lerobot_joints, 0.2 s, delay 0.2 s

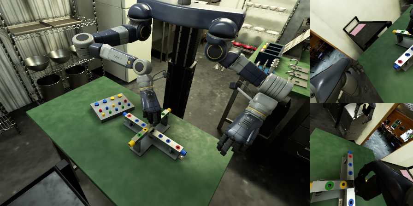R joints 20 82 -98 110 52 -58 49, 395 66 980, 0 0 -100, 64 77 0, 31, tips 15 23 124, 24 68 126, 6 70 125, -10 43 56, -22 42 51. L joints 87 68 -67 104 80 -79 -11, 442 378 1058, 0 -1 -100, -94 35 -1, 37, tips 15 -21 125, 23 -72 125, 6 -73 125, -10 -40 66, -21 -39 59. Torso joints 628. Base. Camera 881 301 1527, -69 -33 -64, -48 88 6
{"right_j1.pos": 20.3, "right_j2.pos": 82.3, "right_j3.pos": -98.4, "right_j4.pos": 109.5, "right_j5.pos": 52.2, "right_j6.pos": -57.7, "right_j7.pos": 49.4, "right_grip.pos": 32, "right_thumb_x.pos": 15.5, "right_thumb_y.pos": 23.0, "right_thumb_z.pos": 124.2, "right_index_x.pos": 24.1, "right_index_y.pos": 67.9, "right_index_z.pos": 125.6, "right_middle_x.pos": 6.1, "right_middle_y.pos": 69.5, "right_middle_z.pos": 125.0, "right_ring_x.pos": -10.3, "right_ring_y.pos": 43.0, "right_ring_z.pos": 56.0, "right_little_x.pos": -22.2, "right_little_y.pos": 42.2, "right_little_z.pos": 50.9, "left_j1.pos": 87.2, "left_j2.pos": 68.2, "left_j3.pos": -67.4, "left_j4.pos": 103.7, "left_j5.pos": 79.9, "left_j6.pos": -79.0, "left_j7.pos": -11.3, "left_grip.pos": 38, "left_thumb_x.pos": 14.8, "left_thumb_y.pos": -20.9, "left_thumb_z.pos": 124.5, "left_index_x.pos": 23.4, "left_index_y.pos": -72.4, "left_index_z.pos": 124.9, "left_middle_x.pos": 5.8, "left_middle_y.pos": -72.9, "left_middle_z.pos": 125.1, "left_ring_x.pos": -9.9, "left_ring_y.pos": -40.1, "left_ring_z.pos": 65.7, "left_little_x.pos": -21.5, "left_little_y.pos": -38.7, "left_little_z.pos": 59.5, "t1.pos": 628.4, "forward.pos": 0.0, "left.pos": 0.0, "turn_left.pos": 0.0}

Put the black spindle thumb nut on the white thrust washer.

{"right_j1.pos": 22.2, "right_j2.pos": 85.0, "right_j3.pos": -99.5, "right_j4.pos": 107.0, "right_j5.pos": 63.3, "right_j6.pos": -50.0, "right_j7.pos": 32.3, "right_grip.pos": 40, "right_thumb_x.pos": 15.1, "right_thumb_y.pos": 18.3, "right_thumb_z.pos": 124.3, "right_index_x.pos": 24.4, "right_index_y.pos": 72.6, "right_index_z.pos": 125.9, "right_middle_x.pos": 6.2, "right_middle_y.pos": 73.8, "right_middle_z.pos": 125.5, "right_ring_x.pos": -10.7, "right_ring_y.pos": 42.5, "right_ring_z.pos": 55.6, "right_little_x.pos": -21.9, "right_little_y.pos": 42.3, "right_little_z.pos": 50.9, "left_j1.pos": 87.3, "left_j2.pos": 68.2, "left_j3.pos": -67.4, "left_j4.pos": 103.7, "left_j5.pos": 80.0, "left_j6.pos": -79.1, "left_j7.pos": -11.3, "left_grip.pos": 38, "left_thumb_x.pos": 14.8, "left_thumb_y.pos": -20.3, "left_thumb_z.pos": 124.5, "left_index_x.pos": 23.4, "left_index_y.pos": -72.4, "left_index_z.pos": 124.9, "left_middle_x.pos": 5.7, "left_middle_y.pos": -73.0, "left_middle_z.pos": 125.1, "left_ring_x.pos": -9.9, "left_ring_y.pos": -40.0, "left_ring_z.pos": 65.4, "left_little_x.pos": -21.2, "left_little_y.pos": -38.7, "left_little_z.pos": 59.5, "t1.pos": 628.3, "forward.pos": -0.1, "left.pos": 0.0, "turn_left.pos": 0.0}
